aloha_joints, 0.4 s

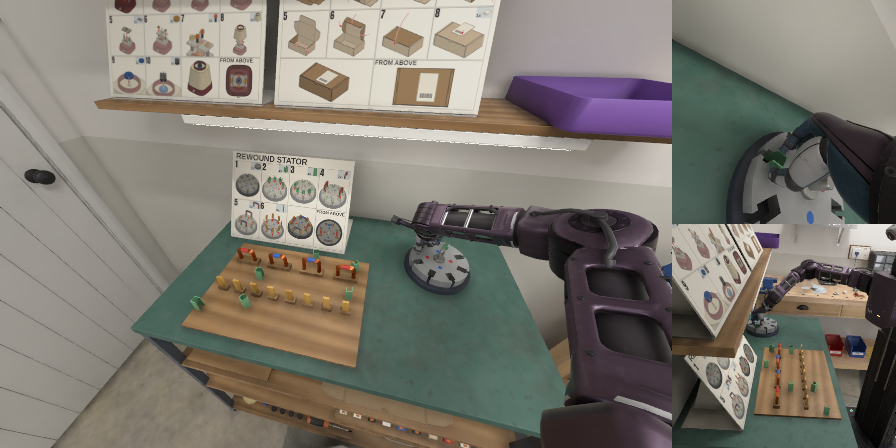R joints 97 48 -122 82 59 -62 96, 588 -335 918, -1 2 -100, 69 -72 -2, 10, tips 12 22 104, 13 54 105, 6 37 56, -9 35 50, -18 34 45. Torso joints 685. Base. Head -7 39. Camera 135 -13 1417, 77 -10 -63, -13 -99 0
[1.691, 0.833, -2.125, 1.435, 1.026, -1.081, 1.674, 0.13, 0.012, 0.022, 0.104, 0.013, 0.054, 0.105, 0.006, 0.037, 0.056, -0.009, 0.035, 0.050, -0.018, 0.034, 0.045, 0.685, 0.000, 0.000, 0.000, -0.127, 0.687]

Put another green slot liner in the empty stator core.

[1.770, 0.843, -2.086, 1.503, 1.062, -1.152, 1.619, 0.16, 0.012, 0.021, 0.104, 0.012, 0.058, 0.106, 0.006, 0.036, 0.059, -0.009, 0.034, 0.053, -0.018, 0.033, 0.048, 0.685, 0.000, 0.000, 0.000, -0.125, 0.689]
